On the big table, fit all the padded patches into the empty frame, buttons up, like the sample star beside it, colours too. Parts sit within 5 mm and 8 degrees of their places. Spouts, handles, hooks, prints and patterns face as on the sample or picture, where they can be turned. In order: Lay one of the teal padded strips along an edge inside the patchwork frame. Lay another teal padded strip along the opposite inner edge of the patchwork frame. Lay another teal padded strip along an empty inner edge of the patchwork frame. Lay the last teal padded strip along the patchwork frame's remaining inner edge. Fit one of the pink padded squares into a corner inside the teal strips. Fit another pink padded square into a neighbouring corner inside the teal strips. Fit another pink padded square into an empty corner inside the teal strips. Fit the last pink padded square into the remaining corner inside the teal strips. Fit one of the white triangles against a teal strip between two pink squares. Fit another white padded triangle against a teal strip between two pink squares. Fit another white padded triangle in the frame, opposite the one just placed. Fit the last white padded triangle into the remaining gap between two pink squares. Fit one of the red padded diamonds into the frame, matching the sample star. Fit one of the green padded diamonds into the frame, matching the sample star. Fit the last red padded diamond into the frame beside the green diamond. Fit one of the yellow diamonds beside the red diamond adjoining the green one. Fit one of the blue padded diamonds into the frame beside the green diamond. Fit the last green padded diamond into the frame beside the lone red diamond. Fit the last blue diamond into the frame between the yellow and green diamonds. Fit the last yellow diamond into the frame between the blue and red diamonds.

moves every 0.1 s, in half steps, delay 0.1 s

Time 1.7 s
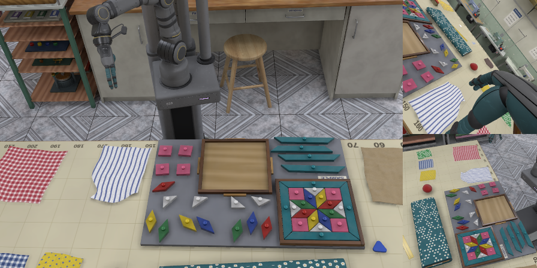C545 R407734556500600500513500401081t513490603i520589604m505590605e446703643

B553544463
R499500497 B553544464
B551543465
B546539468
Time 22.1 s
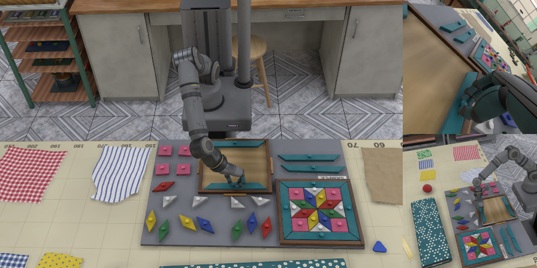C545 R509808491500600500598500482009t511527605i520548606m505548605e472723560

R498500499t500498500i500503500m500502500
R498496499t500497500i500503500m500503500
R500482500t500495500i500507500m500506500
R502468501t501496500
R513464504t501499500i500504500m500504500
R531468509t501501500i500501500
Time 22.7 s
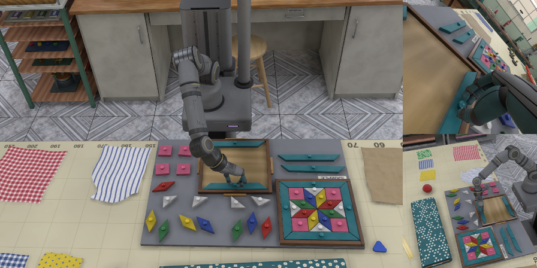C545 R509806491500600500598500482018t511523605i520554605m505553605e472722560

R564474516
R591476523i500499500
R611480528
R619486530
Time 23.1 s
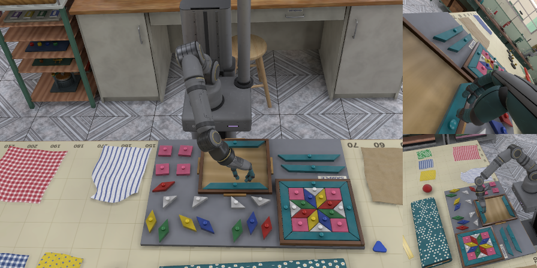C545 R517801493500600500598500482019t512523604i520555605m505554605e475719563

R619492530498502499500
R619496530
R618496532
R619498530
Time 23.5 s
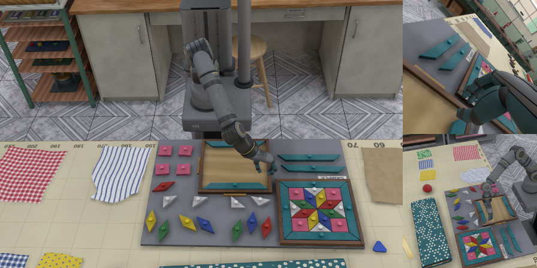C545 R537800498500600500598500481018t512524604i520555605m505554605e483717564

R617500529
R617504529
R616506531
R615506530
